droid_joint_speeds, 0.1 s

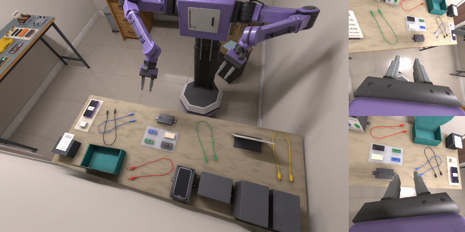R joints 127 34 49 97 62 65 27, 650 -197 1122, 61 -12 -78, 25 -91 33, 37. L joints 127 74 68 125 80 68 22, 494 199 1176, 47 -41 -79, -26 -91 32, 37. Torso joints 831. Base. Camera 1098 209 1851, -39 -23 -89, -32 94 -10

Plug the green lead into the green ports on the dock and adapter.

[-0.30, -0.21, 0.00, 0.16, -0.30, 0.02, 0.74, 0.66, -0.13, -0.75, -0.14, -0.16, -0.37, 0.14, 0.80, 0.66, 0.000, 0.000, 0.000, 0.00]
